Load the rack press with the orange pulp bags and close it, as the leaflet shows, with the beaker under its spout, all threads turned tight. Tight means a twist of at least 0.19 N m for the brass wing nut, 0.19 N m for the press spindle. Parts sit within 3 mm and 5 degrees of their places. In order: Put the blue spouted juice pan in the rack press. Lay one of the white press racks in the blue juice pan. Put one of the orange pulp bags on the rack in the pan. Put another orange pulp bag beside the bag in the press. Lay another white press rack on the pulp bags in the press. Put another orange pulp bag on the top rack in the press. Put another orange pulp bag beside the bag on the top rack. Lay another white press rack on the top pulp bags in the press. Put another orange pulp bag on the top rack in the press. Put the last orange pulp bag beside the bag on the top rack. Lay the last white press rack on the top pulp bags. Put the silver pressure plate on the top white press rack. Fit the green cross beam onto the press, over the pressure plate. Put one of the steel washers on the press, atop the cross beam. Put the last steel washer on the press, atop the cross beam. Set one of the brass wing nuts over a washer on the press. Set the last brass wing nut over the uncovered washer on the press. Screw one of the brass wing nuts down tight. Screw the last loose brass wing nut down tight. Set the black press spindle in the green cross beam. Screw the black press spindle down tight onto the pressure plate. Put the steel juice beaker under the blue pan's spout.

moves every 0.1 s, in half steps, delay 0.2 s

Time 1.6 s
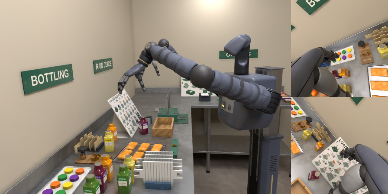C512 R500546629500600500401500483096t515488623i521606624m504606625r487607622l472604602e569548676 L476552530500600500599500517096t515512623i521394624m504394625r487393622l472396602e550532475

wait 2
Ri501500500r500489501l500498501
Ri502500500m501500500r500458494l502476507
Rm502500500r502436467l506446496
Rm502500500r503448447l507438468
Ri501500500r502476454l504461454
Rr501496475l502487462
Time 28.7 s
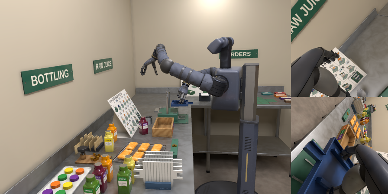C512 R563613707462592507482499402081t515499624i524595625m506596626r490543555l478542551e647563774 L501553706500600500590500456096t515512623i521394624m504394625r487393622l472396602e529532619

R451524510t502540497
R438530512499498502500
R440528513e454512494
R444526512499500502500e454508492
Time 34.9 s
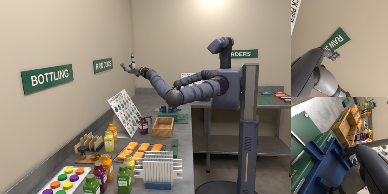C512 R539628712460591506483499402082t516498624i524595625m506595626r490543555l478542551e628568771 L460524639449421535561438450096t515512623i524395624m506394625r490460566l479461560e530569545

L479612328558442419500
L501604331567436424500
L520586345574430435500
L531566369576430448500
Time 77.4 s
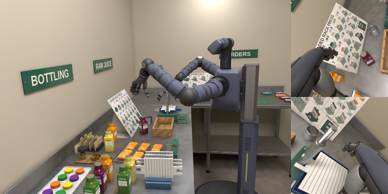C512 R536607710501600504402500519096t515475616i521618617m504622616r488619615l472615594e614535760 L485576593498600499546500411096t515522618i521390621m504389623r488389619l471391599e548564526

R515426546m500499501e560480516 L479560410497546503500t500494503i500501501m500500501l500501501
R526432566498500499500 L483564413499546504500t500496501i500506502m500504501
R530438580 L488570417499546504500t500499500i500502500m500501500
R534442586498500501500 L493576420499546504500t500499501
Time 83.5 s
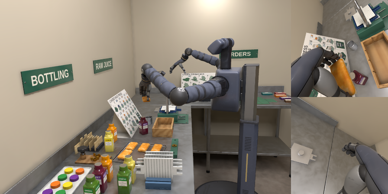C512 R568564793501600501410500544096t515475616i521618617m504619618r488619615l472615594e663545770 L495581629493600498514499401093t515509624i521401626m504402625r488402622l472405607e533565542

L529472605500466500500e459470573
L529476605500466500500e462464584
L531478606500466500500
L530478607502466501500
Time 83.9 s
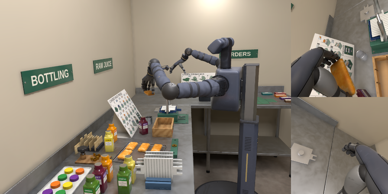C512 R568564793501600501410500544096t515475616i521618617m504619618r488619615l472615594e663544770 L500576649493600497535499406093t515509624i521401626m504402625r488402622l472405607e526561553

L532482606502466501500
L535486605500466500500
L539490604500464500500
L542494603502464501500
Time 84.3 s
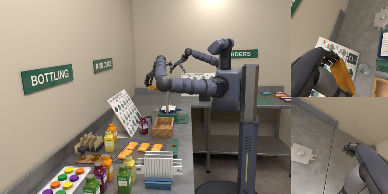C512 R568564794500600501410500544096t515475616i521618617m504619618r488619615l472615594e663545770 L507572672494600496557500418093t515509624i521401626m504402625r488402622l472405607e519554575

L544500603502466501500e514466619
L547506600500466500500e524468620
L550514597500466500500e533478619
L553522594502466501500e540488615
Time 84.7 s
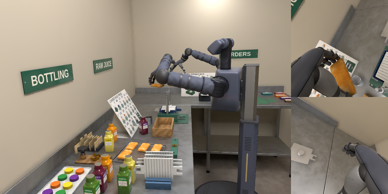C512 R568564794501600501410500544096t515475616i521618617m504619618r488619615l472615594e663545770 L516572694496600494577500436093t515509624i521401626m504402625r488402622l472405607e520546601

L557534586502464501500
L560550577500464500500e553498602
L559566562500464500500t500489503m500506501r501503500e555490586
L552578547499466502500e551504574
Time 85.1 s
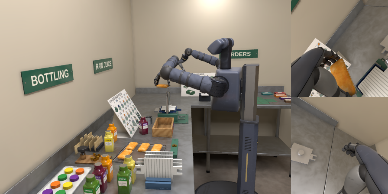C512 R568564794501600501410500544096t515475616i521618617m504619618r488619615l472615594e663545770 L530580715498600493592499461093t515509624i521401626m504402625r488402622l472405607e531543632

L536590528501474502500e530532553
L517598512502482501500e510548530
L504600501e498552514
L501598498e493562508
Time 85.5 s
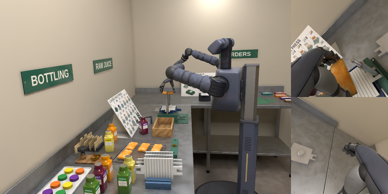C512 R569564794500600500410500544096t515475616i521618617m504619618r488619615l472615594e663545770 L538599723498600493598500481093t515510624i521401626m504402626r488402622l472405607e539548643

L501584498e492572506
L502564501500500500500e497552503
L500536500
hold
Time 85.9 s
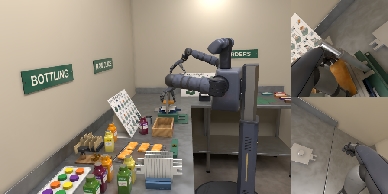C512 R568564794501600501410500544096t515475616i521618617m504619618r488619615l472615594e663545770 L538617723499600493598500482093t515510624i521401626m504402626r488402622l472405607e537561645

hold
L501498498
hold
hold
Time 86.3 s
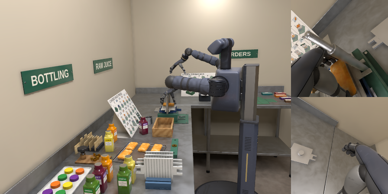C512 R568564794500600501410500544096t515475616i521618617m504619618r488619615l472615594e663545770 L538618723498600493598500482093t515510624i521401626m504402626r488402622l472405607e537562645

L499504498
Re500498500 L497508497e497520497
L496512499e496526499
L498512499t499491502i500503500m500504500e501524502
L502508501t500497501i500501500m500501500r500501500
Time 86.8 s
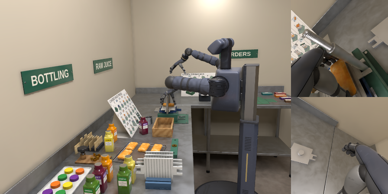C512 R568564794500600501410500544096t515475616i521618617m504619618r488619615l472615594e663545770 L538620722499600493598500482093t515510624i521401626m504402626r488402622l472405607e537565644

L502502499t500501500i500499500m500499500r500499500l500499500
Lt500502499i500498500m500498500r500498500
Lt500502499i500498500m500497500r500497500l500498499
L500500500t500503499i500496499m500496500r500495500l500496498
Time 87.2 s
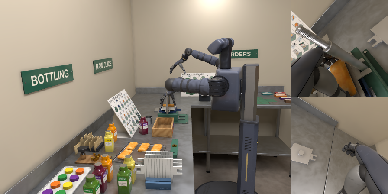C512 R568564794500600501410500544096t515475616i521618617m504619618r488619615l472615594e663545770 L538621722499600493598500481095t515511623i521401626m504401626r488401621l472405607e537567644

Lt500504498i500494498m500492499r500491499l500492496
Lt500502499l500490495
Lt500499500l500493496
Li500497499l500495497
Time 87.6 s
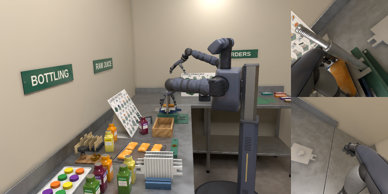C512 R568564794500600500410500544096t515475616i521618617m504619618r488619615l472615594e663545770 L538621722499600493598500482096t515515622i521395625m504395625r488394621l473400605e537567644

hold
Ll499498499
hold
hold
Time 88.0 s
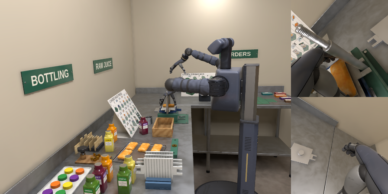C512 R568564794500600501410500544096t515475616i521618617m504619618r488619615l472615594e663545770 L538621722498600493598500482096t515514622i521392623m504392625r488391621l472393601e537567644

L500486500t500502499i500498499m500498499r500498499l500498499
L500470500
L500444500m500498499
L501424498i500497498
L501414498e503438497
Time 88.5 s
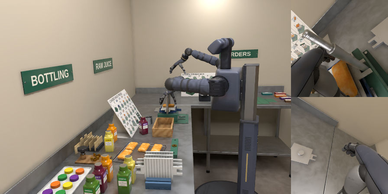C512 R568564794500600500410500544096t515475616i521618617m504619618r488619615l472615594e663545770 L538617722498600493598500482096t515516621i521393624m504390624r488390620l472392600e537564644

L498414493t500499501i500499500m500501500r500502501l500501501e503426490
L493422467500510500500i500497499m500502501e482436463
L490436436500522500500i500498499e461436428
L481454411501528498500i501500500e449448401
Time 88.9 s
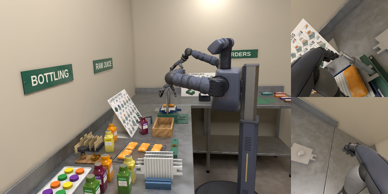C512 R568564794500600500410500544096t515475616i521618617m504619618r488619615l472615594e663545770 L538599721498600493598500481096t515516621i521393624m504390624r488390620l472393600e536550641

R499498496500500500500 L477468399499528498500t500499500i500501500e446472387
L475480396498528499500e450492382
L475486398500528500500e458500378
L473490398500528500500e466508372
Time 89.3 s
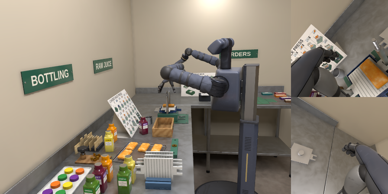C512 R568564793500600500410500544096t515475616i521618617m504619618r488619615l472615594e663545770 L533590702497600494592500461096t515514622i521392623m504392624r488391621l472394601e525543618

R500500500 L471494397498528499500e476514372
L466500398499528498500e485530370
L462504398499528498500e495538365
L459508400500528500500
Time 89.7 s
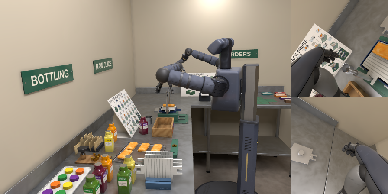C512 R568564794500600500410500544096t515475616i521618617m504619618r488619615l472615594e663545770 L527588680496600495582500443096t515514622i521392623m504392624r488391621l472394601e519547590

L459508402500528500500
L459510402498528499500
L456512403498528499500
L454514404500528500500
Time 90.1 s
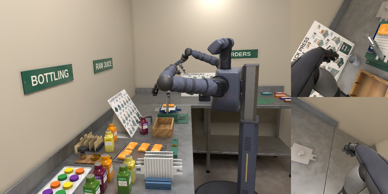C512 R568564794500600500410500544096t515475616i521618617m504619618r488619615l472615594e663545770 L519589659495600496568500427096t515514622i521392623m504392624r488391621l472394601e523555561

L454516404500528500500
L454514404500528500500
L452514404500530500500e564514421
L451516406500530500500
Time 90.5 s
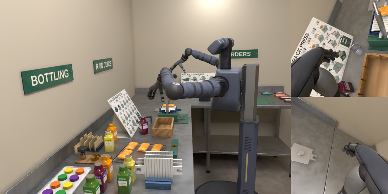C512 R568564794500600500410500544096t515475616i521618617m504619618r488619615l472615594e663545770 L509593638494600497551500414096t515514622i521392623m504392625r488391621l472394601e535562539

L451518406499528502500
L453520406498528501500
L451522406498528499500
L451524408500528500500
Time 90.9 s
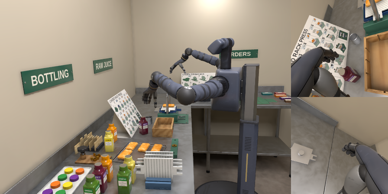C512 R568564794500600500410500544096t515475616i521618617m504619618r488619615l472615594e663545770 L498596618493600498532500405096t515514622i521392623m504392625r488391621l472394601e546564527

L453528408499530502500
L454534411499530502500
L453542413498530499500
L452550418498528499500
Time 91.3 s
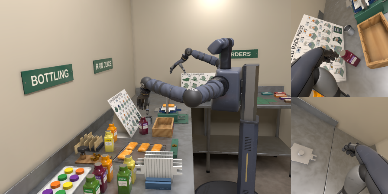C512 R568564794500600500410500544096t515475616i521618617m504619618r488619615l472615594e663545770 L488602598493600500511500401096t515514622i521392623m504392625r488391621l472394601e550565524

L454558425499528502500
L456568432499528502500
L457578441498528501500e461512532
L458586454498528499500e451516546
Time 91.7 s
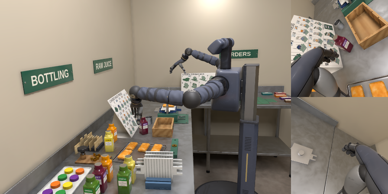C512 R568564794500600500410500544096t515475616i521618617m504619618r488619615l472615594e663545770 L479611583493600501493501400096t515514622i521392623m504392625r488391621l472394601e548567526

L462584466499526502500
L477554480499516502500
L492518493
hold
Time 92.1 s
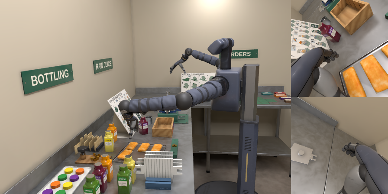C512 R568564794500600500410500544096t515475616i521618617m504619618r488619615l472615594e663545770 L470629573494600502473501404096t515514622i521392623m504392625r488391621l472394601e539571534

hold
L503520505500502500500
L503540509
L501546509500502500500
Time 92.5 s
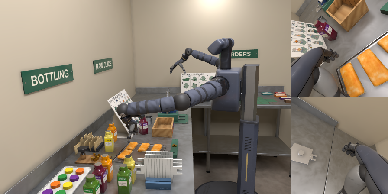C512 R569564794500600500410500544096t515475616i521618617m504619618r488619615l472615594e663545770 L469631572493600502471500404096t515514622i521392623m504392625r488391621l472394601e537572536

L501538504
L502530501
L502522501
L499512498
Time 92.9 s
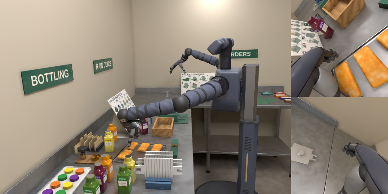C512 R568564794500600500410500544096t515475616i521618617m504619618r488619615l472615594e663545770 L470640573494600502469500405096t515514622i521392623m504392625r488391621l472394601e537575538

L498506493
L499506491
L497508489
L497508491500500500500
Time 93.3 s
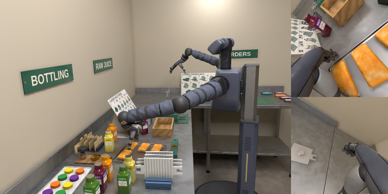C512 R569564794500600500410500544096t515475616i521618617m504619618r488619615l472615594e663545770 L470642573493600502469500405096t515514622i521392623m504392625r488391621l472394601e536576538

hold
L501510498
L502514499t500497502i500503502m500505501r500504501l500504503
L501514496t500495502i500504502r500505501l500505503
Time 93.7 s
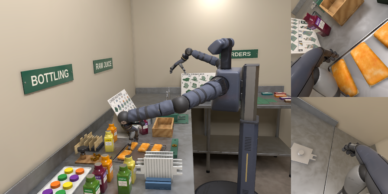C512 R569564794500600500410500544096t515475616i521618617m504619618r488619615l472615594e663545770 L469643572493600501469499405096t515514622i521392623m504392625r488391621l472394601e536576538

L498512493m500505501
Lt501493502i500503501m500505500r500506500l500504502
Li500505501m500505500l500504502
Li500505501m500504500r499505500l500505502
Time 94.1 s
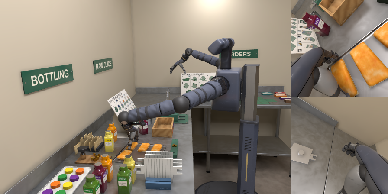C512 R569564794500600500410500544096t515475616i521618617m504619618r488619615l472615594e663545770 L470643572492600500470498405096t514514622i521396625m504397626r488396622l472399604e536576538

Li500505500m500505500r499505500l500505502
Lt501491502i500504500m500505500r500506500l500505502
Lt501488502i500503500m500505500r500506500l500506501
L499510496t501493502i500504500m500499500r500506500l500505500
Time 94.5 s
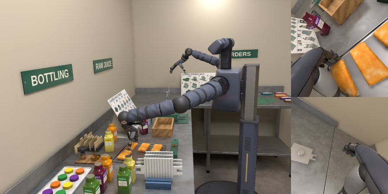C512 R569564794500600500410500544096t515475616i521618617m504619618r488619615l472615594e663545770 L469643572492600500470498405096t514514622i521402626m504402625r487403621l473409608e536576538

L501498498t501490503i500501500m500501500r500503500l499496499
L502480501t501486504i500503501m500502500r500502500
L504444507505498497500
L509412519502494499500t500490502r500502500
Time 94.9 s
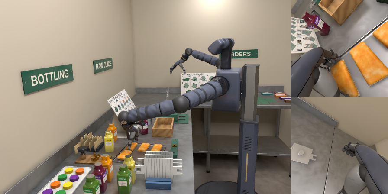C512 R568564794500600500410500544096t515475616i521618617m504619618r488619615l472615594e663545770 L469642572493600500469498405092t515511623i521404625m504403625r487407621l473413610e537576537

R504500501 L516402538502484501500t500494500i500502500m500501500l500498499e521464471
L523406555502476501500t500504498i500499499m500503500r500504500l500504501e526466468
L528414567501472498500t500503498i500500499m500505500r500506500l500506501e525472472
L528422573501472498500t500502499i500501499m500505500l500504500
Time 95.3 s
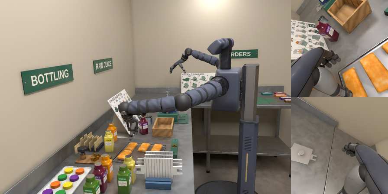C512 R568564794500600500410500544096t515475616i521618617m504619618r488619615l472615594e663545770 L472625578493600501477500403075t515497626i521407626m504406625r487409621l472409609e541569532

L530426578500472500500t500497500i500503500m500505500r500506500l500500499
L532428581502470501500t500495500i500504500m500505500r500505500l499497498
L535432584502470501500i500505500m500505500r500505500l499496498
L534436588500470500500t500496500m500505500r500505500l499496498
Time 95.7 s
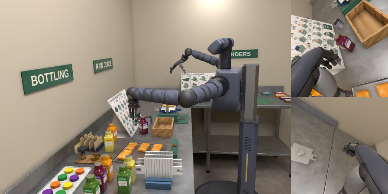C512 R568564794500600500410500544096t515475616i521618617m504619618r488619615l472615594e663545770 L478608594493600499498499400074t515499625i521409625m504412625r487416621l474418611e544565529

L535442590501472498500t500496500i500504500m500505500r500505500l499492498
L535446590502472499500t500496500i500505500m500505500r500505500
L537448593502472501500t500496500m500505500r500505500e472476531
L538450595500470500500t500496500i501505500m500505500r500505500
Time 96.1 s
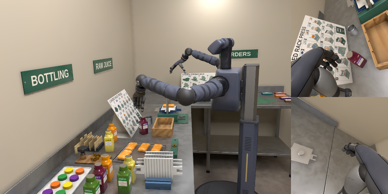C512 R568564794500600500410500544096t515475616i521618617m504619618r488619615l472615594e663545770 L486594612493600498519499402063t515494625i521414625m504418625r487422621l473414610e541563532

L540454596501470498500t500495500i501505500m500505500r500505500
L540458596501470498500t500495500i500505500m500505500r500504500
L539462598500472500500t500495500i500505500m500505500r500504500
L541464598500472500500t500495500i500505500m500505500r500504500
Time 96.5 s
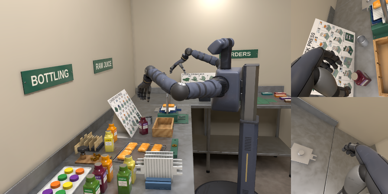C512 R568564794500600500410500544096t515475616i521618617m504619618r488619615l472615594e663545770 L493585630493600497537500407053t515490625i521419625m504423625r487428621l472410609e535558539

L543466599502470501500t500495500i500505500m500505500r500504500e462456583
L543470599502470501500t500495500i500505500m500505500r500504500e468450591
L542474601500470500500t499495500i500505500m500505500r500504500e472450604
L544478601501470498500t499495500i500505500m500505500r500504500e480452613
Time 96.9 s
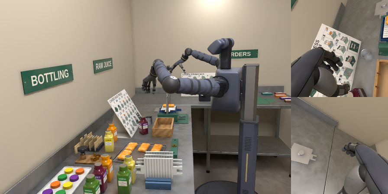C512 R568564794500600500410500544096t515475616i521618617m504619618r488619615l472615594e663545770 L503576654494600496559500419040t516483625i521426625m504430625r488433621l472410609e524548561

L544480601500472500500t500495500i500505500m500505500r500504500
L547484600500472500500t500495500i500505500m500505500r500504500
L549492601502472501500t500495500i500505500m500505500r500504500
L549496601502470501500t500495500i500505500m500505500r500504500
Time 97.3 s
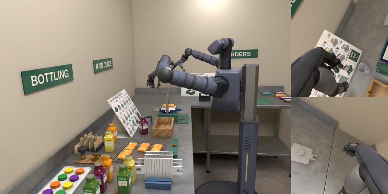C512 R568564794500600500410500544096t515475616i521618617m504619618r488619615l472615594e663545770 L512572676495600494574499433028t515477625i521432625m504436625r488438621l472410609e522538586

L551504599500470500500t500495500i500505500m500505500r500504500e529470626
L552514597500470500500t500495500i500506500m500505500r500505500e536478622
L555530588500470500500t500495500i500506500m500506500r500505500e538496614
L555550573502472501500t500495500i500506500m500506500r500505500e538510602
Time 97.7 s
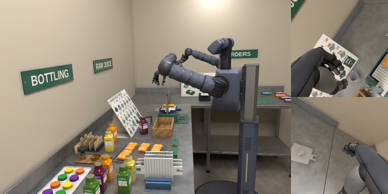C512 R568564794500600500410500544096t515475616i521618617m504619618r488619615l472615594e663545770 L523572697497600493587499451016t515472625i521438626m504442626r488443621l472410609e527532613

L546576541502472501500t500495500i500506500m500505500r500504500e524524572
L533594508500472500500t500495500i500506500e507536544
L518602489500476500500t500495500i500505500e495544524
L505602485500484500500t500495500e490548514
